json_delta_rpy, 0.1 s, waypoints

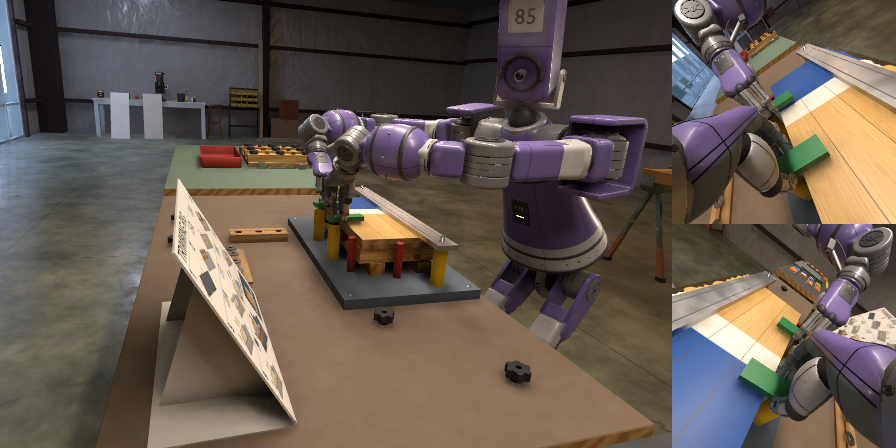R 443 -348 143, -1 4 -100, 22 97 4, 27, tips 16 27 124, 24 69 125, 7 69 125, -10 43 55. L 481 -203 142, -4 -2 -100, 23 97 -3, 27, tips 15 -26 124, 23 -68 125, 6 -68 125, -10 -43 56. Base. Camera 1090 749 450, -51 -81 -28, -86 51 6

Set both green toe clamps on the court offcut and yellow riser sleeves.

{"right": {"position": {"x": -0.1, "y": 0.1, "z": -8.3}, "rotation": {"roll": -0.2, "pitch": -0.7, "yaw": 0.2}, "grip": 0.13, "thumb": {"thumb_x": 1.1, "thumb_y": 17.4, "thumb_z": -4.8}, "index": {"index_x": -1.2, "index_y": -10.0, "index_z": -2.6}, "middle": {"middle_x": -0.4, "middle_y": -8.8, "middle_z": -2.9}, "ring": {"ring_x": 0.0, "ring_y": -0.4, "ring_z": 0.2}}, "left": {"position": {"x": 0.0, "y": 0.0, "z": -7.8}, "rotation": {"roll": 0.0, "pitch": -0.7, "yaw": 0.1}, "grip": 0.13, "thumb": {"thumb_x": 2.1, "thumb_y": -18.2, "thumb_z": -5.1}, "index": {"index_x": -0.9, "index_y": 10.3, "index_z": -2.6}, "middle": {"middle_x": 0.2, "middle_y": 8.0, "middle_z": -2.8}, "ring": {"ring_x": 0.0, "ring_y": 0.0, "ring_z": -0.1}}, "base": {"forward": 0.1, "left": 0.4, "turn_left": 0.0}}
